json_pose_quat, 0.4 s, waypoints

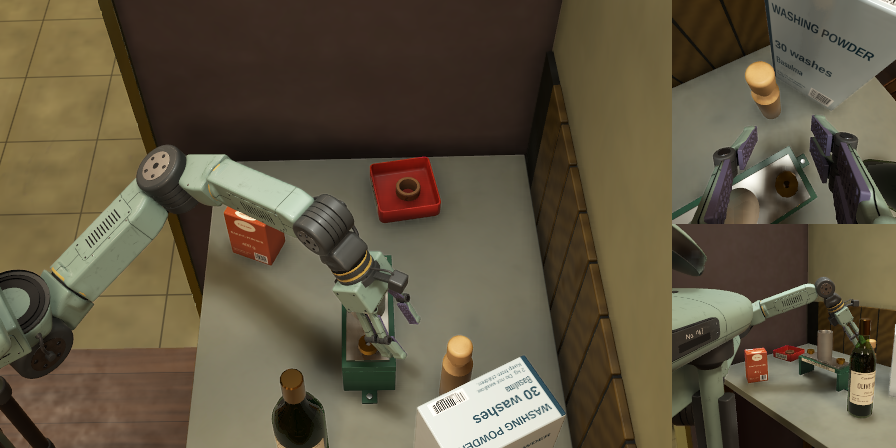R 733 -379 195, 25 -47 -85, -89 -46 0, 59. Base. Camera 300 -946 1442, 30 52 -80, 84 -55 -4
{"arm": {"position": [0.733, -0.379, 0.195], "rotation": [0.143, 0.821, -0.499, 0.237], "gripper": 0.059}, "base": [0.000, 0.000, 0.000]}

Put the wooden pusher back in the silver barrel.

{"arm": {"position": [0.761, -0.409, 0.198], "rotation": [0.147, 0.848, -0.316, 0.398]}}
